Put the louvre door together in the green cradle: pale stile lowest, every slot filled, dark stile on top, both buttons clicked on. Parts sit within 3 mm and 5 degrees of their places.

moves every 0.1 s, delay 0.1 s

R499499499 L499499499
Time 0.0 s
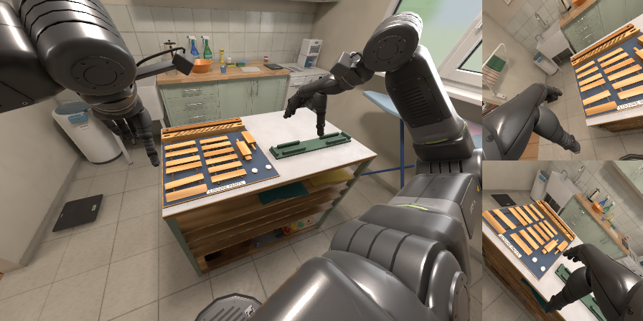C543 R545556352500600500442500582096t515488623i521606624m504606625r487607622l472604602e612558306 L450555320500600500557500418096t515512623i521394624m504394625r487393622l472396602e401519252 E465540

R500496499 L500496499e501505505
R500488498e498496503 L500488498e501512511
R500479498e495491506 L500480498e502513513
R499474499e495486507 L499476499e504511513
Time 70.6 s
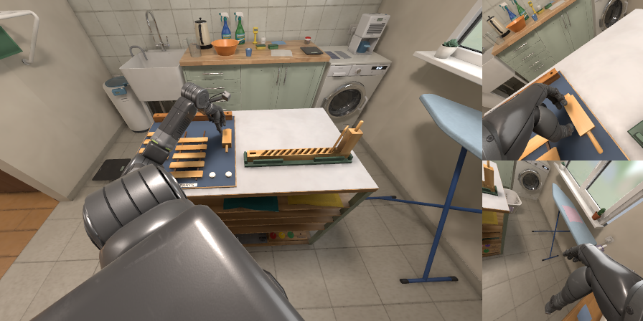C549 R631554201500600500574500567096t515488623i521606624m504606625r487607622l472604602e597561132 L470615402513599493493494400039t515481625i524426625m506426625r490460566l479461559e419599322 E548548

L447519503505493517500
L451520503505494516500
L461520503503496511500
L474516503502498505500
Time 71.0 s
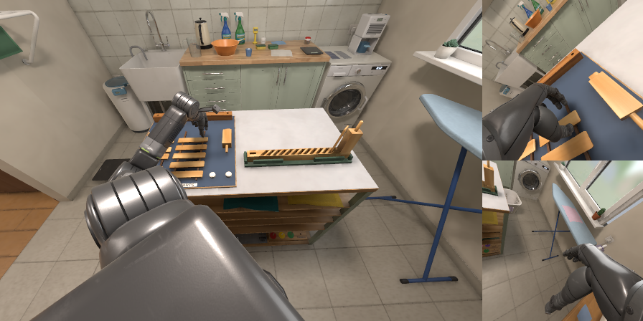C549 R631554201500600500574500567096t515488623i521606624m504606625r487607622l472604602e597561133 L448623404492600500502501400039t515481625i524426625m506426625r490460566l479461559e413600315 E548548

L487510502
hold
hold
hold
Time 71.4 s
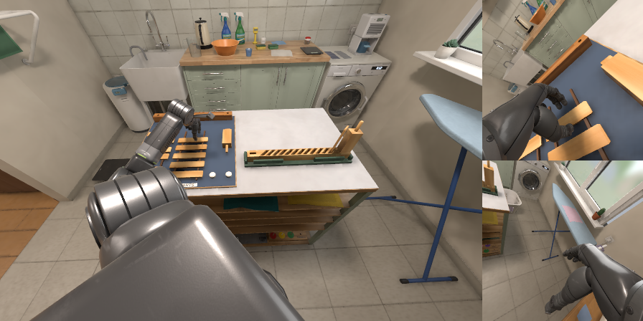C549 R631554201500600500574500567096t515488623i521606624m504606625r487607622l472604602e597561133 L443627404490599501503502400039t515481625i524426625m506426625r490460566l479461559e413601313 E548548

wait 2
L503500501
hold
L503500501
hold
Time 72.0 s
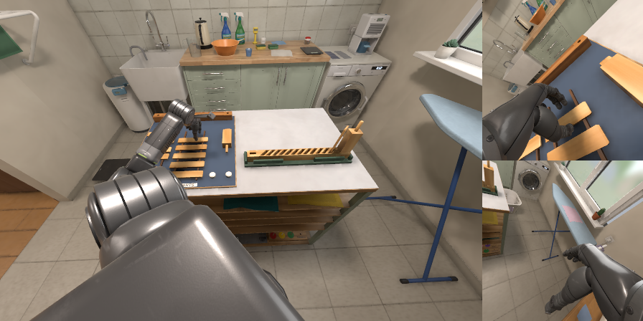C549 R631554201500600500574500567096t515488623i521606624m504606625r487607622l472604602e597561133 L444627404490599501503502400039t515481625i524426625m506426625r490460566l479461559e413601313 E548548

L501499500
hold
L501502500
L501508501
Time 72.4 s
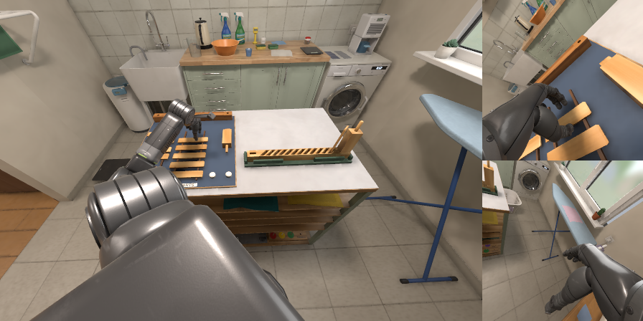C549 R631554201500600500574500567096t515488623i521606624m504606625r487607622l472604602e597561133 L444627404490599502503502400039t515481625i524426625m506426625r490460566l479461559e413601313 E548548

L501514501
L501516500
L501514500
L501508500500500501500
